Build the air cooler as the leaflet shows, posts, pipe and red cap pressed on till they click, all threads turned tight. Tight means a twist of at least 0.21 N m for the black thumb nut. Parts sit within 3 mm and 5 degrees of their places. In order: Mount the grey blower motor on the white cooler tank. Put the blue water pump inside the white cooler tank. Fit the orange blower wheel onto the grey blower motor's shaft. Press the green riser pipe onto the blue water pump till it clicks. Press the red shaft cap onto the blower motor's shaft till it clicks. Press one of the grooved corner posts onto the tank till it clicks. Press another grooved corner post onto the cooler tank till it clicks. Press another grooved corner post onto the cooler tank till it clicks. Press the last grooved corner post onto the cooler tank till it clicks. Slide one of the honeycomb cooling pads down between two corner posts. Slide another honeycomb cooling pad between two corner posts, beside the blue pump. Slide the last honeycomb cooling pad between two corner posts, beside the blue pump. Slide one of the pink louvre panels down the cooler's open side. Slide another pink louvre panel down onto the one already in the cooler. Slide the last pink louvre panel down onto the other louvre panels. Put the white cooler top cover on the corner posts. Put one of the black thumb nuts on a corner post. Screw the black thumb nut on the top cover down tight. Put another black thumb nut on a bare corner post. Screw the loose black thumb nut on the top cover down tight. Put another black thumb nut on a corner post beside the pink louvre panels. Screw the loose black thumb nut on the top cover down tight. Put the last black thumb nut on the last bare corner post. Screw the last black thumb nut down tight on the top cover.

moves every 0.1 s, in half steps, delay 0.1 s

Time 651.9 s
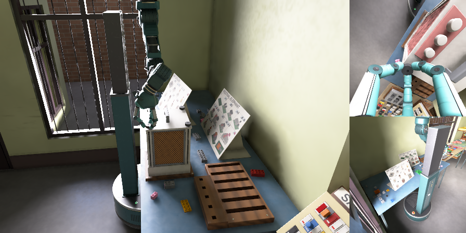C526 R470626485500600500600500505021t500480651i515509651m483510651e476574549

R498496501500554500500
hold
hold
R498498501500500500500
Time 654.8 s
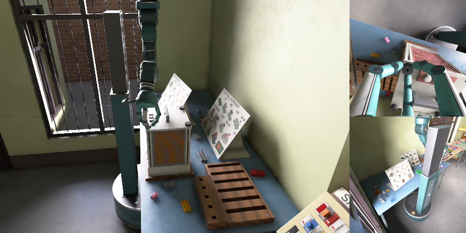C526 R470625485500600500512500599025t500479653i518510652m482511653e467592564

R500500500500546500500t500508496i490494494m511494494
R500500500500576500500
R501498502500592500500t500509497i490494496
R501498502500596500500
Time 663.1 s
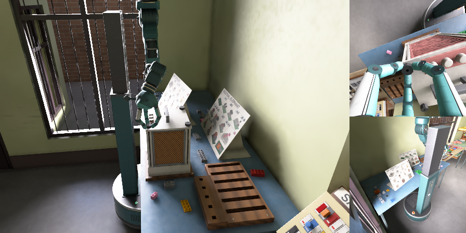C526 R470626485500600500579499561022t500479651i516509651m483510652e473585557

R500498500500596500500t500509496i489493494m513492493
R500498500501596502500t500508497i490494495m511493494
R498498501501596502500t500509496i489493494m513492493
R498496501500576500500t500508497i490494495m511493494
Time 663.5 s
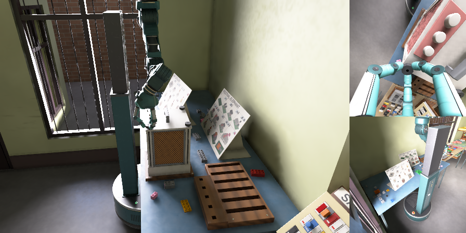C526 R470626485500600500600500498022t500480651i516509651m483510652e476573548

R498496501500538500500t500506497i492495496m509494495
Rt500508497i490494495m511493494
Rt500506497i492495496m509494495
Ri492495496
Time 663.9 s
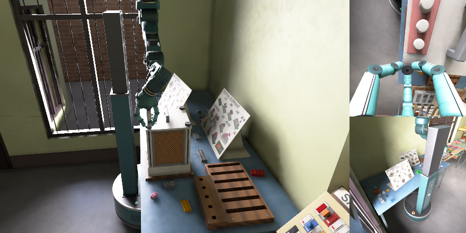C526 R470626485500600500596500473022t500480651i516509651m483510652e475569545

Rt500503499i496497498m505497498
R498498501t500501500i499500500m501500500
R498498501500498500500t500499500i501500500m499500500
R498498501500494500500t500498500i501501500m499501500
R498500501500474500500i501501500m498501500
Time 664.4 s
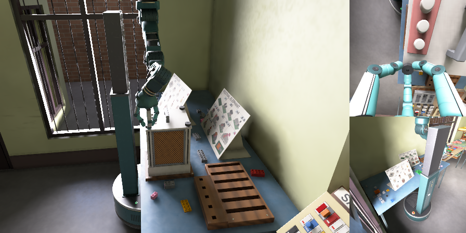C526 R470626485500600500597500474026t500478652i518510652m482511652e475569545

R500500500500440500500
R501500502500414500500i501500499
R501500502498404501500m500500499
R501500502500404500500
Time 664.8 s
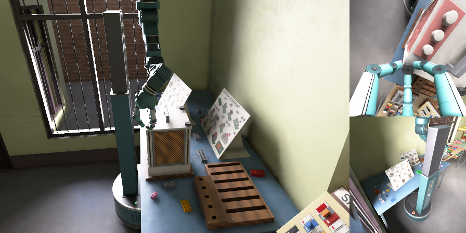C526 R470626485500600500596500527028t500477652i519511651m481511652e475580553

R498500501500404500500
R498500501500404500500i502501500m498501500
R498502501500406500500t500499501i502501501m498501501
R500500500500406500500m498501501
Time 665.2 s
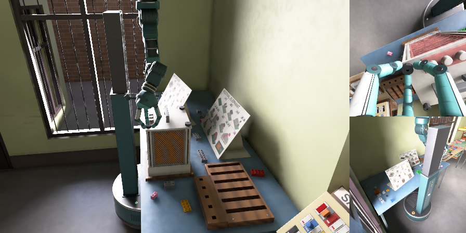C526 R470626485500600501558500582030t500477652i520512651m480512652e471589561

R498500501499404498500t500498501i501501501
R498500501499424498500t500499500
R498500501500462500500t500499500
R500498500500490500500
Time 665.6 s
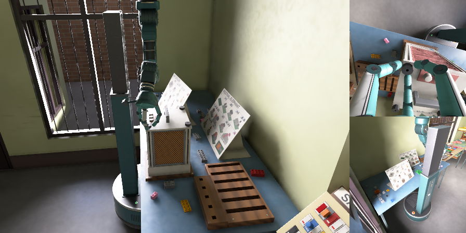C526 R470626485500600500511500599033t500475653i521512652m479512652e467591564

hold
hold
R500502500t500505500i496498500m504498500
R498502501500502500500
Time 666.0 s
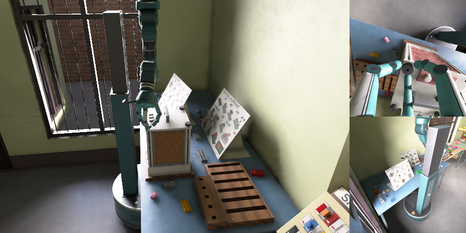C526 R470626485500600500511500599031t500476653i521512652m479512652e467591564

R498500501500504500500t500505500i496498500m504498500
R500498500500512500500t500503498i496498498m504498498
R500500500500542500500t500507497i492496496m509495496
R500500500500576500500t500505497i494497497m507496496
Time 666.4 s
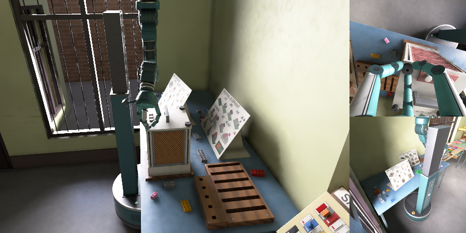C526 R470626485500600500523500597024t500480652i517510651m482510652e468591563

R500498500500592500500t500506497i494496497m508495496
R500498500501596502500t500507497i492495496m510494495
R500498500501596502500t500509497i491494496m511494495
R500498500498596501500t500510496i489494495m513493494
